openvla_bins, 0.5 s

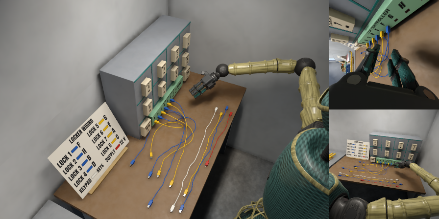R 195 -110 1715, -77 61 17, 49 39 78, 32. Base. Camera 1265, 0 -71 -71

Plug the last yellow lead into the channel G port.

159 143 116 147 197 131 73 128 128 128
